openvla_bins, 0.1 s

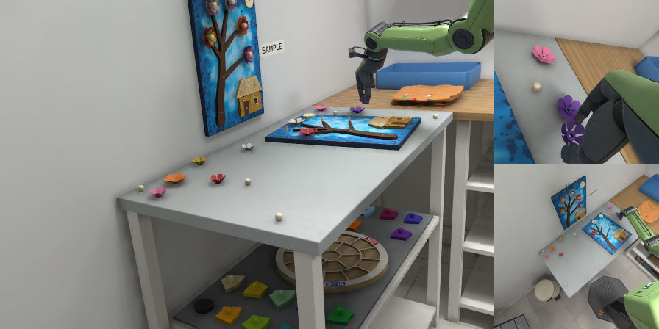R 375 -212 1509, 10 94 32, -7 -31 95, 18, tips 15 23 124, 15 69 125, 7 44 72, -10 40 63. Base. Camera 379, -10 -94 -32

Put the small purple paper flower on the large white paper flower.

121 127 127 127 123 126 43 128 128 128 128 128 128 128 128 128 128 128 128 128 128 128
